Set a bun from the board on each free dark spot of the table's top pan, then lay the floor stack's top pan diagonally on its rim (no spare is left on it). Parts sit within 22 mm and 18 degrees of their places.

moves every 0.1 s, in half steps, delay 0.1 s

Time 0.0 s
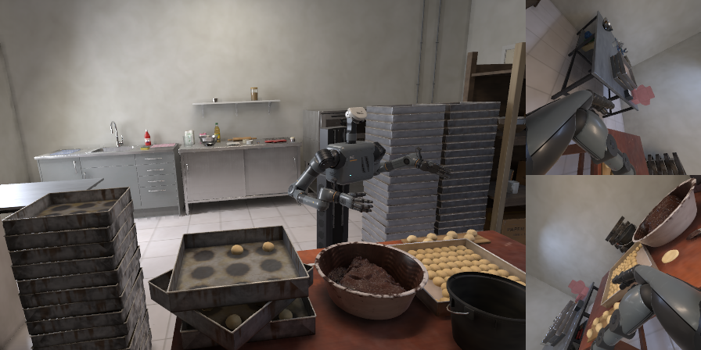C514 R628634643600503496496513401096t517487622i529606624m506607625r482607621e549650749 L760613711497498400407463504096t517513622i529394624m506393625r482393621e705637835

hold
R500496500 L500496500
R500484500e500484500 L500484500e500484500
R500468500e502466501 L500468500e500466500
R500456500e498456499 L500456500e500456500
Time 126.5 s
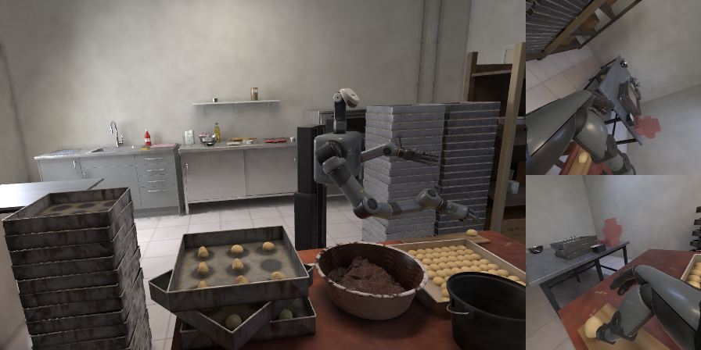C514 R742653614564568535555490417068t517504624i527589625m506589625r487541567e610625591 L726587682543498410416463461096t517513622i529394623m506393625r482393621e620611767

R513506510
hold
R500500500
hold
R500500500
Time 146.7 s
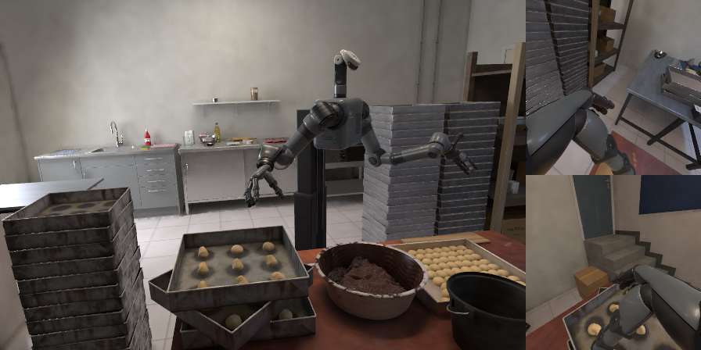C514 R499585512533576445420492440096t517487622i529606623m506607625r482607621e521574640 L754597633545569444438480425096t517513622i529394623m506393625r482393621e663590705

hold
hold
R533506499t500504501i500495501m500495500r500495500 Lt500496501i500504501m500505500r500505500
R568512497501498498500t500510502i499490502m500489500r501489500 Lt500490502i499510501m500511500r501511500
R593516493502496497500t500510501i499489501m500488500r501488500 Lt500490501i499511501m500512500r501512500
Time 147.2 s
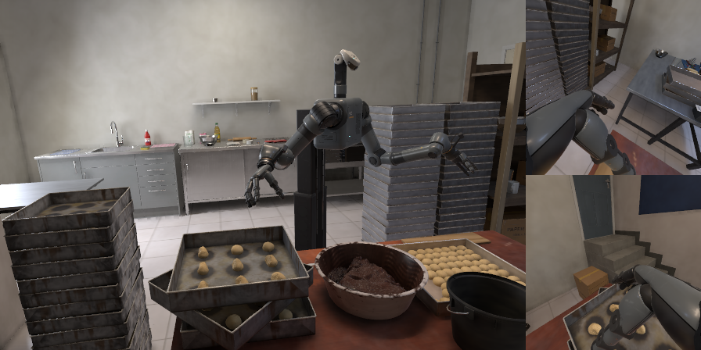C514 R500585512533576445420492440096t517487622i529606623m506607625r482607621e522576640 L754597633545569444438479424096t517513622i529394624m506393625r482393621e663590705

R605516494500496496500t500512500i499488500m500488500r501488500 Lt500488500i499512500m500512500r501512500
R611518495500498496500t500511500i499490500m500488500r501488500 L500500500t500489500i499512500m500512500r501512500
R611516495500496496500t500502500i500501500m500499500r500495500e534522495 Lt500498500i500501500m500501500r501506500
R608514496501496494500t500511500i500495500m500496500r500495500e500500500 Lt500489500i500506500m500504500r500505500
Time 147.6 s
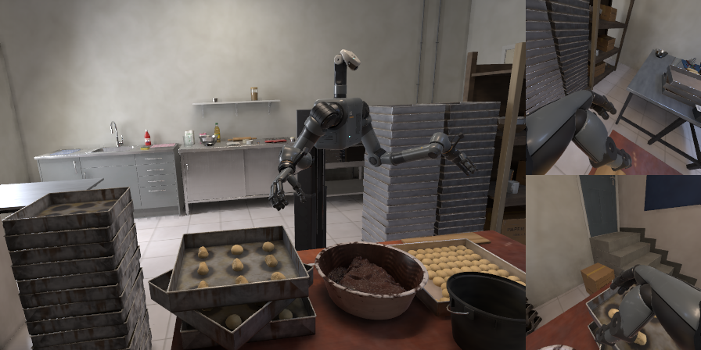C514 R524589511537576446421494439070t517503623i527589625m506590625r484589621e532583639 L754597633545569444438479424070t517497624i527411625m506410625r484411621e663590705

R608516500503496495500t500504500i500499500r500498500e479488499 Lt500496500i500502500r500502500
R608516503503496495500t500504500i500497500m500495500r500497500e472486492 Lt500496500i500504500m500505500r500502500
R610514504501494494500i500501500m500499500r500499500e468488483 Lt500491500i500505500m500503500
R611514507501494494500t500513499i500494499m500497499e467488473 Lt501480498i499511499m500506499
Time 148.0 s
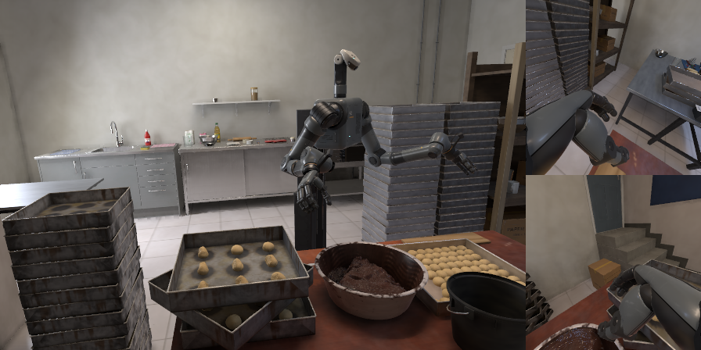C514 R547592511540575448423497437061t517509624i527587625m506586625r484585621e530582638 L754597633545569444438479424060t517491624i527415625m506414625r484415621e663590705

R610514508501494494500t500501500i500500499m500499500e466488460 Lt500502500i500499500m500501500
R609514510503496495500t500501500i500499500m500498500e481498454 L500498500i500496500
R608514512503496495500t500494500i500500501m500500501e513516459 L500498500500502500500
R608510515503494495500t500496500i500498500e537530466
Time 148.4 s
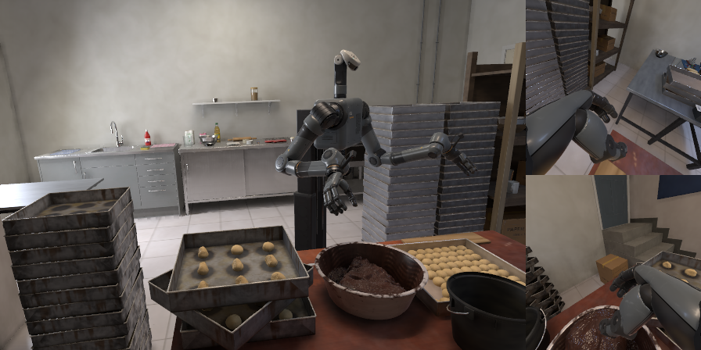C514 R571595513544574450424500435055t517513624i527585624m506584624r484584621e525581630 L754597633545569444438479424052t517486624i527418625m506417624r484415621e663590705

R609508517503494495500i500499500e548534471
R610508520503496495500e551532470
R609508522503496495500e543526463
R608506523503496495500e538522457
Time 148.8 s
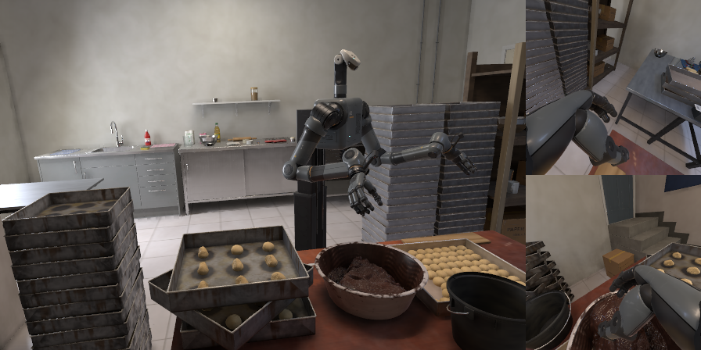C514 R595597517548574452426504432058t517510624i527584625m506584625r484584621e535588623 L754597633545569444437479425058t517491624i527417625m506416625r484415621e663590705

R604506526503496495500e539518456
R604506529503494495500e550520465
R605504531503494495500e561520474
R606502534503496495500e561516469
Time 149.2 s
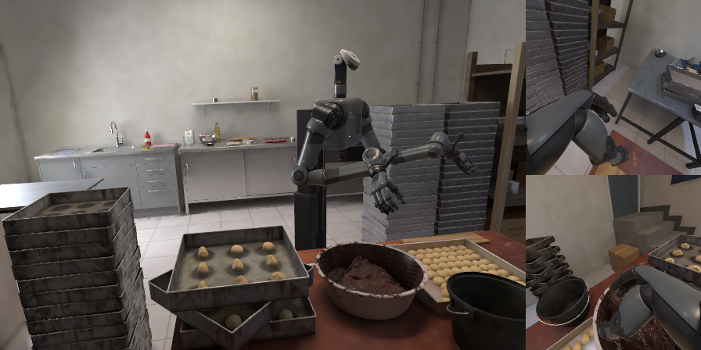C514 R618599523552573455429508430058t517510624i527584625m506584625r484584621e544592614 L754597633545569444437480425058t517491624i527417625m506416625r484415621e663590705

R605500536503496495500e554508458
R604500537503494495500e558508463
R602500541503494495500e560504464 L497500501
R601500543505496496500e561500462
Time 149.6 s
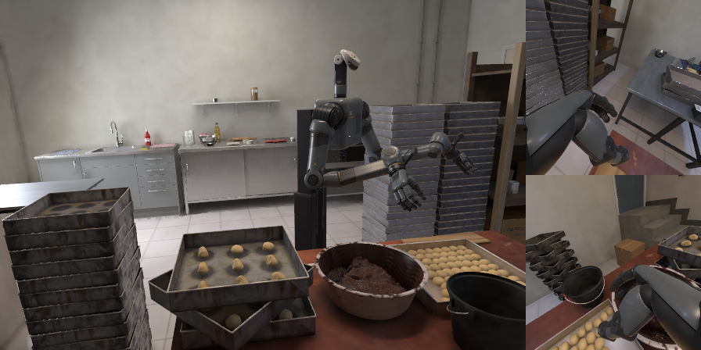C514 R641599531556572458431511428058t517510624i527584625m506584625r484584621e558595607 L754597633545569444437479425058t517491624i527417625m506416625r484415621e663590705

R601498545505496496500e566498468
R602496548505494496500e566494465
R598496550503494495500e567492471
R594496550503496495500e566488468
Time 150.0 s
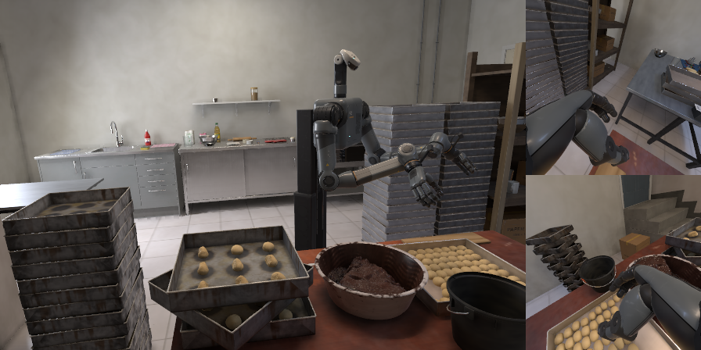C514 R660599539558571461433515427058t517510624i527584625m506584625r484584621e572594599 L754597633545569444437480425058t517491624i527417625m506416625r484415621e663590705

R590496548505496496500e568486481 L500498500498500499500
R578494541505496496500e563486496
R564494537504496498500 L500500500
R546496528502496497500
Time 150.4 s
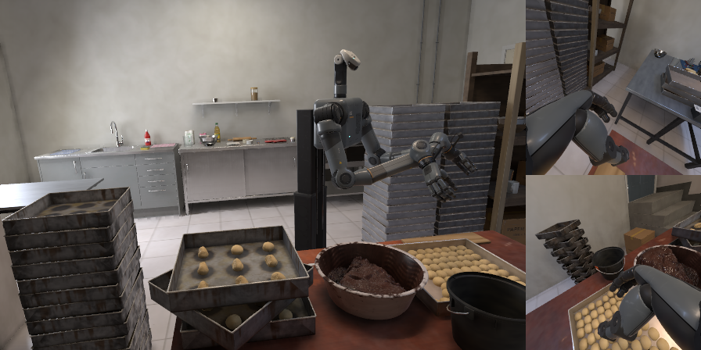C514 R683597551562570464436519426058t517510624i527584625m506584625r484584621e587591596 L754597633545569443437479425058t517491624i527417625m506416625r484415621e662590706

R532498520
R516498508
hold
R498500499
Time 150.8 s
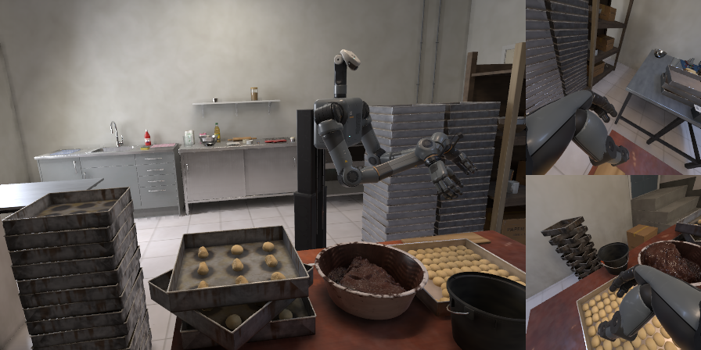C514 R690597556564569466437520425058t517510624i527584625m506584625r484584621e593590597 L754597633545569443437479425058t517491624i527417625m506416625r484415621e662590706

hold
hold
hold
B498500498
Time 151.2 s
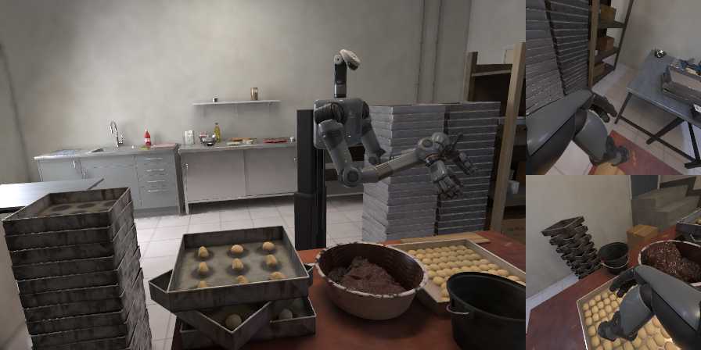C514 R690597556564569466437520425058t517510624i527584625m506584625r484584621e593590597 L754597633545569443437479425058t517491624i527417625m506416625r484415621e662590706

B493500492
B486500483
B478501472
R492496502 L493494500 B470501462
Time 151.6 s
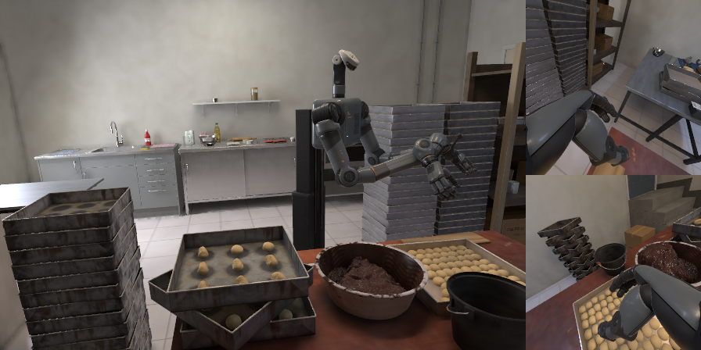C514 R686597555563569465436520426058t517510624i527584625m506584625r484584621e589590599 L752597631544569442436479426058t517491624i527417625m506416625r484415621e661590706

B463502454
R493496500 L493496500 B457502448
B451503441
B446503435
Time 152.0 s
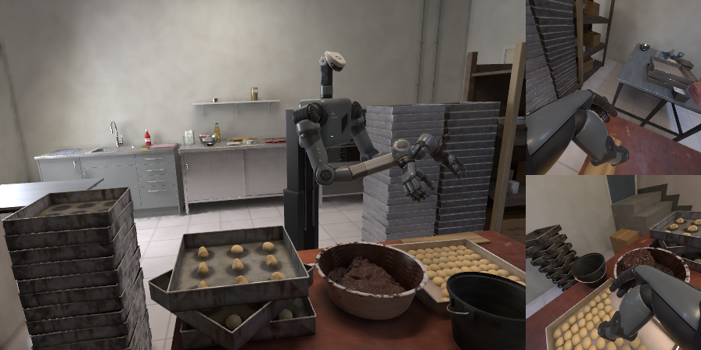C514 R653597552557569456426520436058t517510624i527584625m506584625r484584621e567590608 L729597618535569437426479437058t517491624i527416625m506416625r484415621e652590705

R498498503 B441504430
R496498502 L497498501 B437505425
L496498502500502500500 B434505422
B432506421
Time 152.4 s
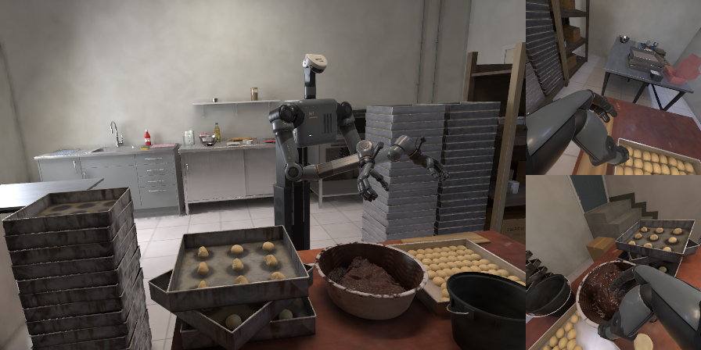C514 R605597558546569445414520454058t517510624i527584625m506584625r484584621e535590630 L694597605520569430413479454058t517491624i527416625m506416625r484415621e638590707

B430506419
B430506419
B430506422
B431506422
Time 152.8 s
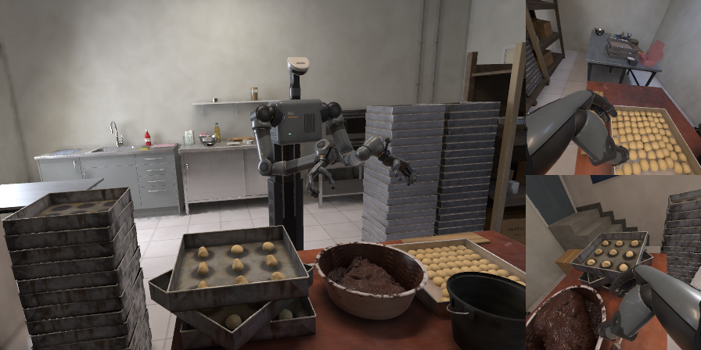C514 R560597574533569436406521474058t517510624i527584625m506584625r484584621e504590664 L656597601504569428405479475058t517491624i527416625m506416625r484415621e623590713

B433505424
B437505428
B440505431
B444504436
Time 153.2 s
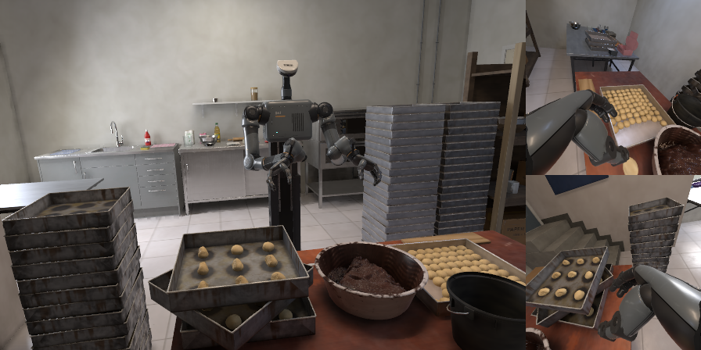C514 R511597606515569429402521499058t517510624i527584625m506584625r484584621e482590703 L611596607485569429402479500058t517491624i527416625m506416625r484415621e610590723

R504502498 B449504444
B455503449
L504500498 B462503456
L504502498 B469502467
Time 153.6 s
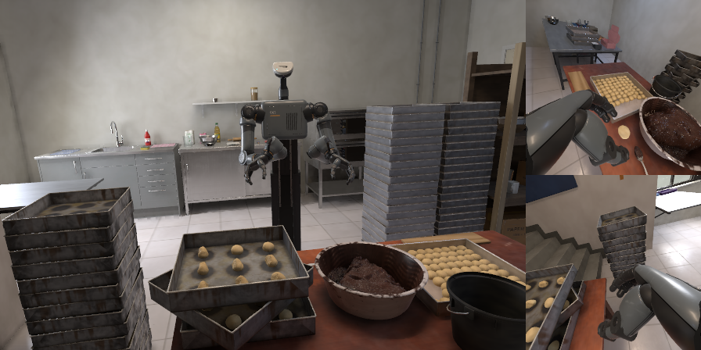C514 R487597631504569428403521514058t517510624i527584625m506584625r484584621e472590736 L586596616474569432403479516058t517491624i527416625m506416625r484415621e601590732

R503502495 B476502475
L503504495 B483501484
R503502495 L505502496500498500500 B491501492
R503502495 B498501498
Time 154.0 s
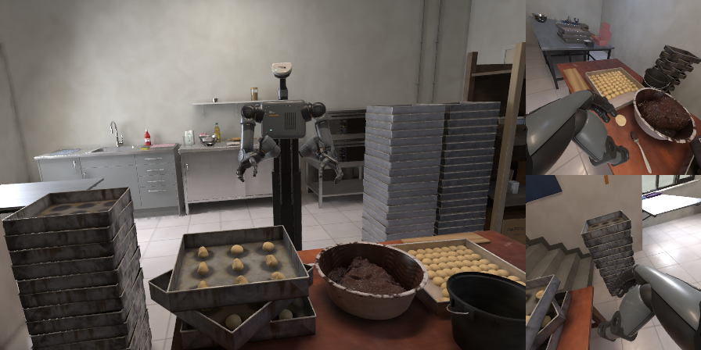C514 R475597647497569428405521523058t517510624i527584625m506584625r484584621e470590753 L572596623468569435405479524058t517491624i527416625m506416625r484415621e598590737

B505501495
B511501488
R498502496 B518501478
L495502497 B524500470
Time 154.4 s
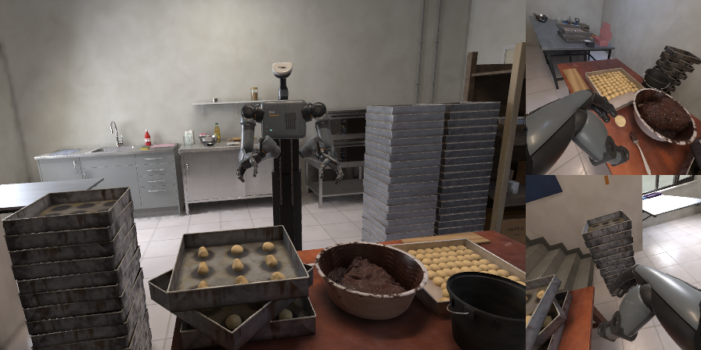C514 R475597645497569428405520524058t517510624i527584625m506584625r484584621e470590751 L572596621468569435405479524058t517491624i527416625m506416625r484415621e598590736

R495502497 B529500463
R495502497 B534499457
B540498452
R498502499 L497500498 B546498448
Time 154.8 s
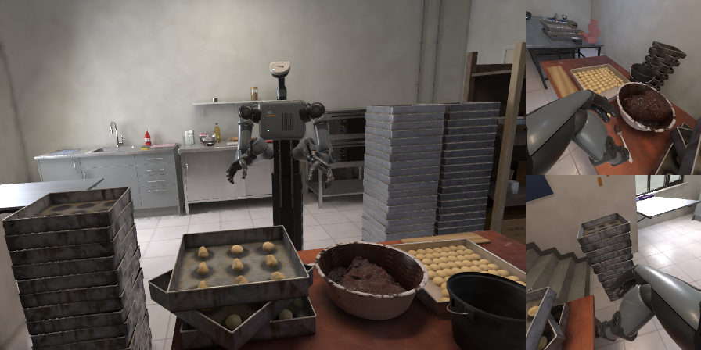C514 R462597638492569428407520530058t517510624i527584625m506584625r484584621e465590744 L557597607464569437407479531058t517491624i527416625m506416625r484415621e591590719

B550497446
R497502498 B554496441
B559495437
B562495438
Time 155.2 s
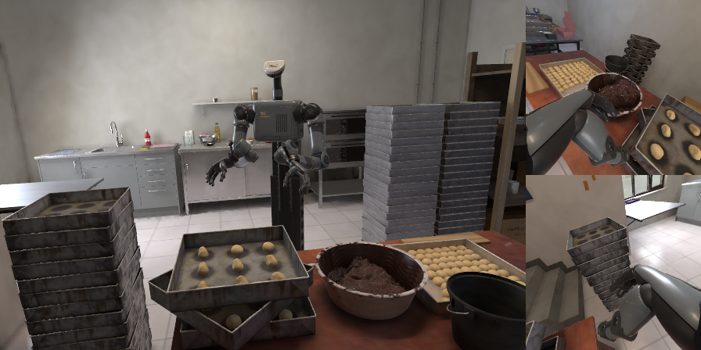C514 R432597629480569431413520546058t517510624i527584625m506584625r484584621e455590734 L521597582454569444414479546058t517491624i527416625m506416625r484415621e576590691

B566495437
B568494435
B570494434
L497500501500502500500 B571494434
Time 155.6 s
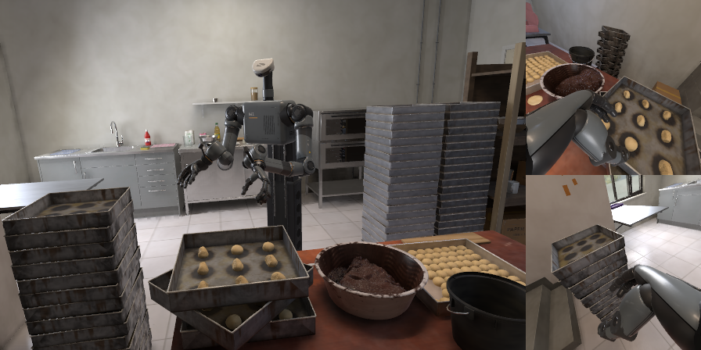C514 R397597624467569436424520561058t517510624i527584625m506584625r484584621e439590723 L474597561444569454424479562058t517491624i527416625m506416625r484415621e550590658

B573494435
R498500503 B573494434
B572494436
B572494437
